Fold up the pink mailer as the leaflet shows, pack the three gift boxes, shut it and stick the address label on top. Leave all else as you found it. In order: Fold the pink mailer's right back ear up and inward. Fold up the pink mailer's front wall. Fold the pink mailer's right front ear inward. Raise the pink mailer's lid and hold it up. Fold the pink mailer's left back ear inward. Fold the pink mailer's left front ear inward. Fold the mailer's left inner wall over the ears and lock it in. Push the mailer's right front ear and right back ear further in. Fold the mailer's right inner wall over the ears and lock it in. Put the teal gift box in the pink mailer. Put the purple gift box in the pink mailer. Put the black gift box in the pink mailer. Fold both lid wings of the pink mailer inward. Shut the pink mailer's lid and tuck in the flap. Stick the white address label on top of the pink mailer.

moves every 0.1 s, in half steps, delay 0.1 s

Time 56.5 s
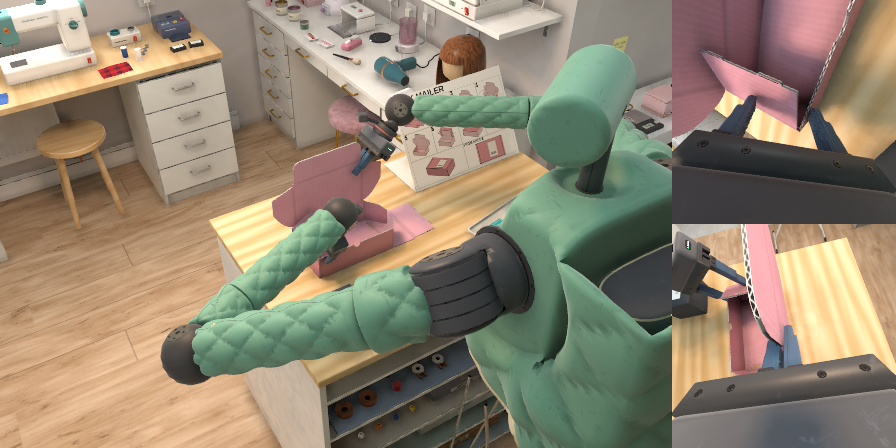C539 R501765635438571467450496586002e660724630 L480793588476589540545546424074e422748463

L527516515471502481500
L523516511470500483497
L514518505471500484500
L508518500473504483520
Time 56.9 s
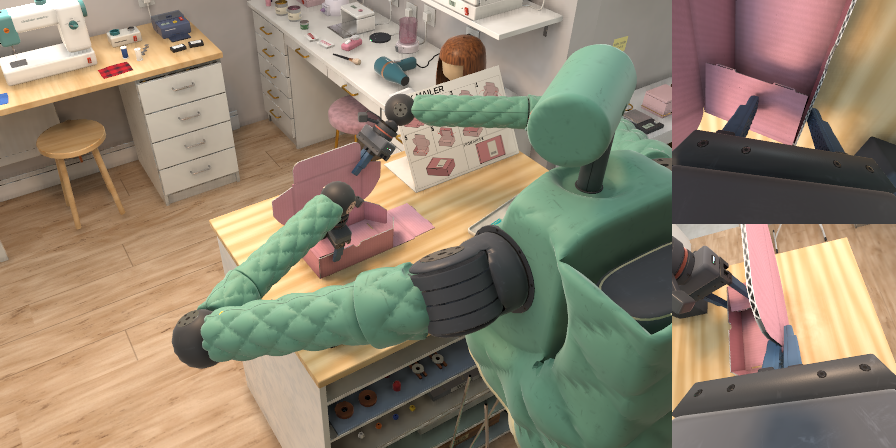C539 R501765635438571467450496586002e660724630 L484797591488597519549523416069e425749473

L504510487478516488500
L499504475486530495536
L496502469490536496500
L493500472493536496500
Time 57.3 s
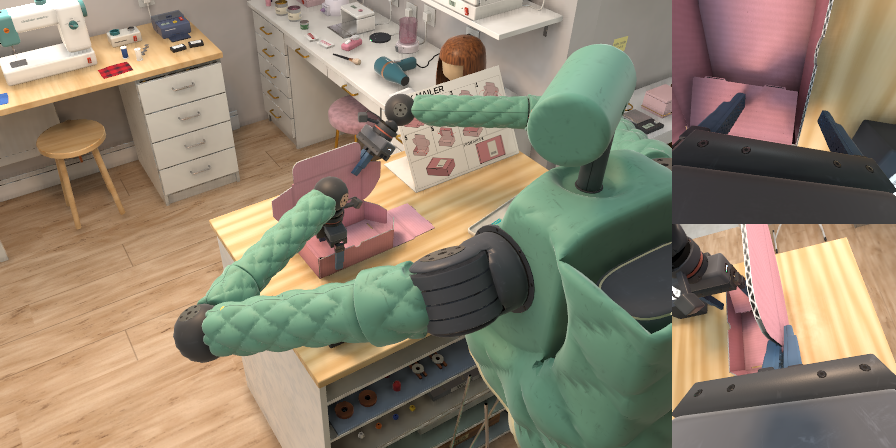C539 R501765635438571467450497586002e660724630 L484798587496600508533509406105e423747473

L491500481491536497500
R500502500499500499500 L487500488493538499500
L486498492494538500500
L486500492493536502500
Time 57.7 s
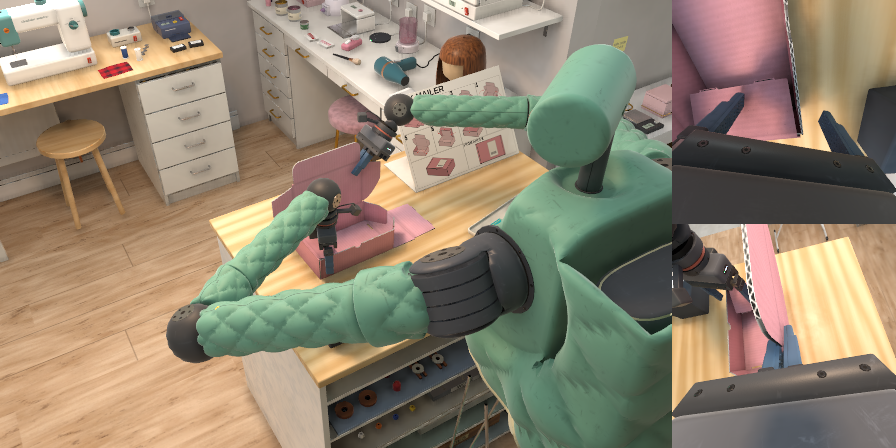C539 R501765635438571466450498586002e660724630 L481798585499600505505505400105e421744471

R501502499 L486500492493536502500e495484509
L486498495494538500500
L486498498494538500497
L486500500496536502493
